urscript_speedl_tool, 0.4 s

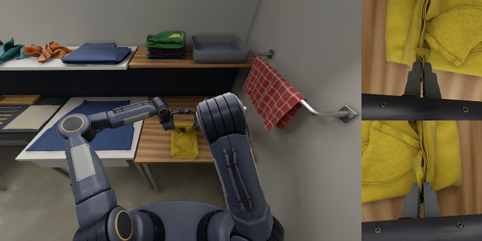R 81 603 503, -24 94 23, 5 -23 97, 6. L -45 603 506, 23 94 24, 5 23 -97, 3. Base. Head 0 47. Camera 1467, 0 73 68, 100 0 0

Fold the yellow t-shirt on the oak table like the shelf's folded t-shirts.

speedl(in_tool([-0.001, -0.001, -0.001, 0.00, 0.00, 0.00]), a=5) # right
rq_move(239) # right
speedl(in_tool([0.001, 0.001, -0.001, 0.00, 0.00, 0.00]), a=5) # left
rq_move(253) # left
set_base([-0.164, -0.002, 0.003])
set_head([0.00, 0.00])
